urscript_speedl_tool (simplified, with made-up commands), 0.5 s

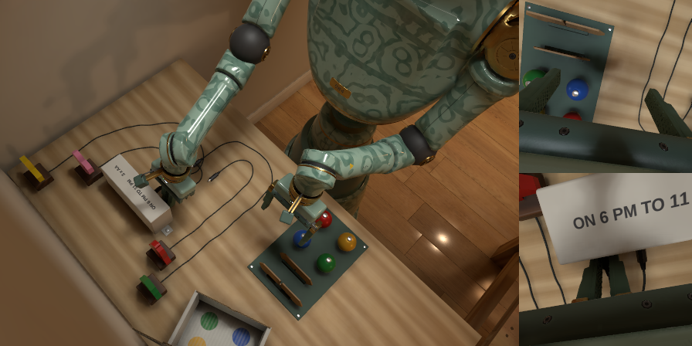R -143 1078 443, -18 97 -18, -70 0 71, 11. L 139 979 356, -19 96 -18, -70 0 71, 110. Base. Camera 1126, 7 90 44, 100 -8 0

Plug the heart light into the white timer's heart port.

right: speedl(in_tool([-0.012, 0.001, -0.005, 0.00, -0.03, 0.00]), a=5)
right: rq_move(255)
left: speedl(in_tool([0.000, 0.000, 0.000, 0.00, 0.00, 0.00]), a=5)
left: rq_move(0)
set_base([0.000, 0.000, 0.000])
